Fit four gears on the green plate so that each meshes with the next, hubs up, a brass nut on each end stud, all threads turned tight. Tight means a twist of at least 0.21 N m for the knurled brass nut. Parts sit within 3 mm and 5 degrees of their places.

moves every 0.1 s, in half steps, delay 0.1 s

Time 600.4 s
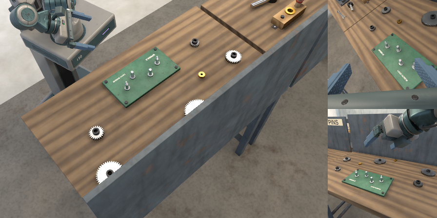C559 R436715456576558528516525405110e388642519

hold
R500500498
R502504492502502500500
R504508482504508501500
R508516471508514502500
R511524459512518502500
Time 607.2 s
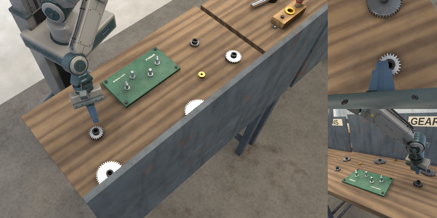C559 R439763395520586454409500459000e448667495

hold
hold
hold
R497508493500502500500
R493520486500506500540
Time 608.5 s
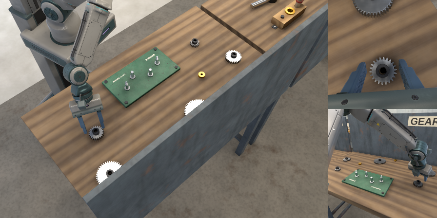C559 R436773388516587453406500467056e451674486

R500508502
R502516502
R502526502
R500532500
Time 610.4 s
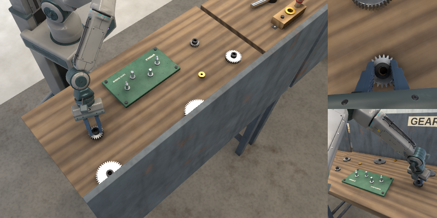C559 R436778389516587453406500467027e452676484

R504434511500496500500e482466535
R508434522500492500500e483464543
R520446543500484498500e479460551
R530462561500478498500e472456555
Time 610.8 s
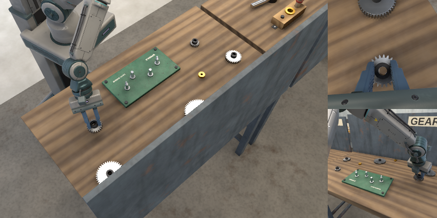C559 R437765392518587454407500463027e449668493

R540482582500470500500
R548492594500466500500
R550498601500464500500
R550498602500464500500e455460558
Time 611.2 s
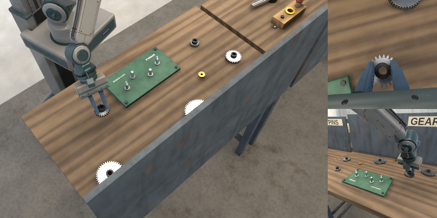C559 R446762409528587459417500444027e440658506

R548498602500464500500e454464556
R548498602500464500500e447466548
R548498602500462498500e442468543
R548498602500464498500e439472536
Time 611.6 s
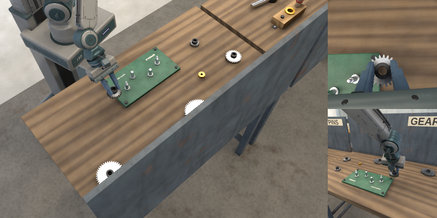C559 R455762428536587466432499427027e433652514

R546500600502466500500
R542502593502468500500
R533508574500474500500
R525512554500480498500
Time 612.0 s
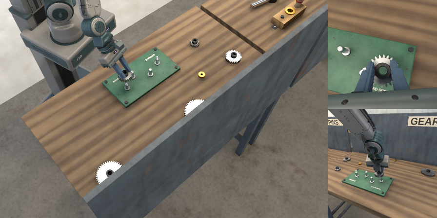C559 R465762450544587477454500411027e419647521

R515512534500488500500
R507510516
R501506504
hold
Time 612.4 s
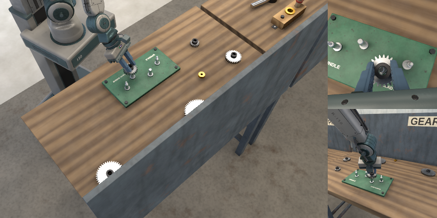C559 R468765456546587480461500408027e420647522

hold
hold
R502502502
R505506503
R505514503
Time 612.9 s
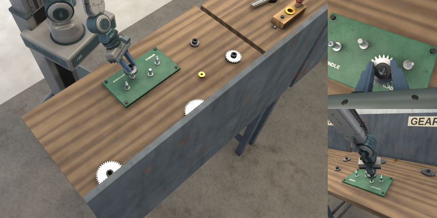C559 R468765456546587480461500408027e420647522

R504520501
R502524500
R502526500
R500526500
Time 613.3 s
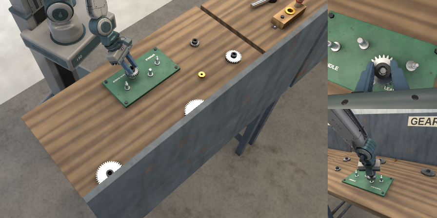C559 R470769457546587480461500408027e427650522

R500526500
R500522500
R500514500
R500506500
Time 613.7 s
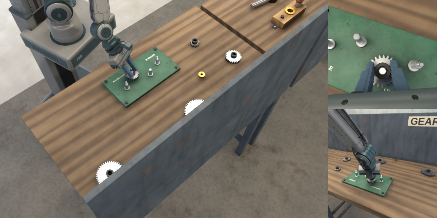C559 R469775457546587480460500408027e436654521

hold
hold
R500502500500500500513
hold
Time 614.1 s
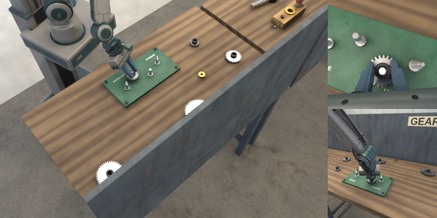C559 R470776457546587480461500408040e436654521

R500500500
hold
hold
hold
R500494500
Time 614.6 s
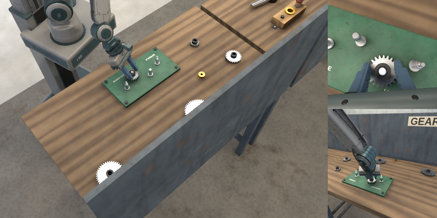C559 R470776457546587480461500408040e436654521

R500486500
R504476501
R510464502e454478507
R527458508500498498500
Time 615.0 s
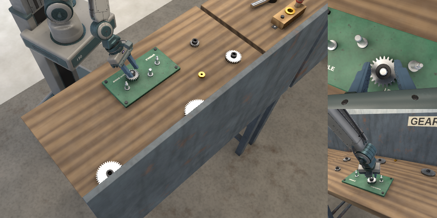C559 R471771457546587480461500408040e429651522

R546462514500496498500
R570474519500496498503
R591486523498494498500
R602496528498494498500
